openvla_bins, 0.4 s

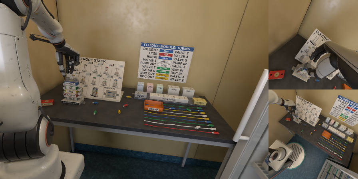R -426 -111 907, -8 92 39, 10 -38 92, 38, tips 21 37 177, 34 96 178, 9 96 178, -14 57 94, -30 56 84. Base. Camera 500, 9 -92 -39

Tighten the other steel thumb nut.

128 131 129 128 125 126 71 128 128 128 128 128 128 128 128 128 128 128 128 128 128 128 128 128 128
